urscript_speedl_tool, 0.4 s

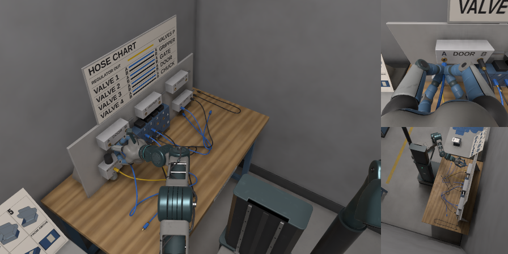R -289 876 797, -77 40 49, 62 65 45, 4, tips 0 -10 153, 8 0 152, 0 13 156, -15 0 156. Base. Camera 1146, 1 69 73, 100 -1 0

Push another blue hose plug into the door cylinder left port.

speedl(in_tool([0.003, -0.002, 0.014, 0.01, 0.00, 0.00]), a=5)
rq_move(255)
set_thumb([0.000, 0.000, 0.000])
set_index([0.000, 0.000, 0.000])
set_middle([0.000, 0.000, 0.000])
set_ring([0.000, 0.000, 0.000])
set_base([0.000, 0.000, 0.000])
